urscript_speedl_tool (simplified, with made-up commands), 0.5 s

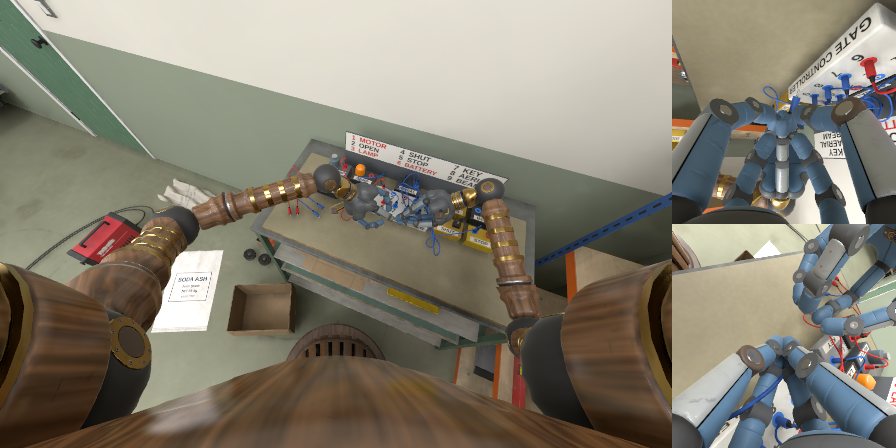R 244 760 459, -80 60 2, 1 -2 100, 0, tips 0 -11 184, 9 -2 183, 0 8 182, -9 -2 183. L 171 737 460, 70 71 0, -51 50 71, 34, tips 0 27 179, 27 0 179, 0 -27 179, -27 0 179. Base. Head 0 60. Camera 918, 0 87 50, 100 0 0

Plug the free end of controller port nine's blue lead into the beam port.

right: speedl(in_tool([0.011, -0.096, -0.024, 0.00, -0.22, 0.00]), a=5)
right: rq_move(255)
right: set_thumb([0.000, 0.000, 0.000])
right: set_index([0.000, 0.000, 0.000])
right: set_middle([0.000, 0.000, 0.000])
right: set_ring([0.000, 0.000, 0.000])
left: speedl(in_tool([0.000, 0.000, 0.000, 0.00, 0.00, 0.00]), a=5)
left: rq_move(211)
left: set_thumb([0.000, 0.000, 0.000])
left: set_index([0.000, 0.000, 0.000])
left: set_middle([0.000, 0.000, 0.000])
left: set_ring([0.000, 0.000, 0.000])
set_base([0.000, 0.000, 0.000])
set_head([0.00, 0.00])
